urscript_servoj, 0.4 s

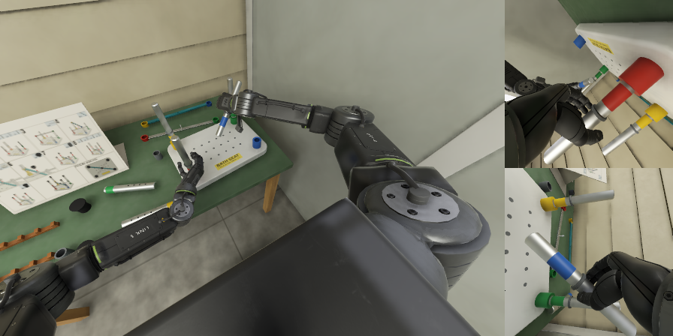R joints 63 46 -73 87 23 -39 9, 691 -242 208, 57 -38 -73, 70 68 19, 19, tips 13 23 104, 16 54 105, 3 54 105, -11 53 102, -23 49 92. L joints 50 27 -96 97 -56 -51 21, 557 -9 155, 99 13 4, -14 99 2, 39, tips 11 -13 104, 18 -65 105, 4 -65 105, -10 -65 102, -23 -63 92. Torso joints 652. Base. Camera 117 -36 651, 49 -28 -82, -49 -87 0
servoj([1.1012, 0.7991, -1.2672, 1.5262, 0.4022, -0.6865, 0.1655]) # right
rq_move(195) # right
set_thumb([0.013, 0.023, 0.104]) # right
set_index([0.016, 0.054, 0.105]) # right
set_middle([0.003, 0.054, 0.105]) # right
set_ring([-0.011, 0.053, 0.102]) # right
set_little([-0.023, 0.049, 0.092]) # right
servoj([0.8805, 0.4795, -1.6716, 1.6994, -0.9698, -0.8965, 0.3679]) # left
rq_move(131) # left
set_thumb([0.011, -0.013, 0.104]) # left
set_index([0.018, -0.065, 0.105]) # left
set_middle([0.004, -0.065, 0.105]) # left
set_ring([-0.010, -0.065, 0.102]) # left
set_little([-0.023, -0.063, 0.092]) # left
set_torso([0.652])
set_base([0.000, 0.000, 0.0000])

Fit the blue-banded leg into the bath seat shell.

servoj([1.0966, 0.8052, -1.2693, 1.5386, 0.3795, -0.6971, 0.1659]) # right
rq_move(242) # right
set_thumb([0.013, 0.050, 0.093]) # right
set_index([0.017, 0.039, 0.100]) # right
set_middle([0.004, 0.046, 0.102]) # right
set_ring([-0.010, 0.049, 0.101]) # right
set_little([-0.023, 0.050, 0.092]) # right
servoj([0.8734, 0.4829, -1.6748, 1.7192, -0.9681, -0.9101, 0.3541]) # left
rq_move(120) # left
set_thumb([0.013, -0.012, 0.104]) # left
set_index([0.018, -0.067, 0.105]) # left
set_middle([0.004, -0.067, 0.105]) # left
set_ring([-0.010, -0.068, 0.102]) # left
set_little([-0.023, -0.069, 0.092]) # left
set_base([0.000, 0.000, -0.0002])
